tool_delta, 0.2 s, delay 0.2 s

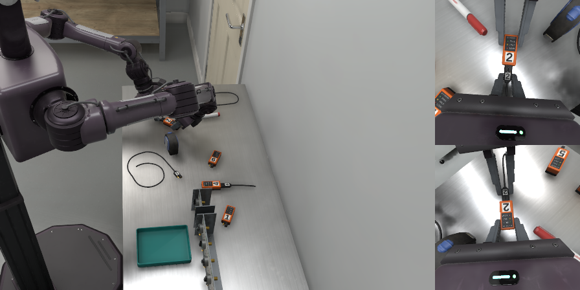R -39 1164 1239, -50 82 28, 49 0 87, 29. L -115 1167 1282, 40 89 -20, -48 2 -87, 17. Base. Camera 1182, 7 71 70, 99 -10 0

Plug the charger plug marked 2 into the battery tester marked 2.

R499499500500502500471 L501500499500501500483 B500500500
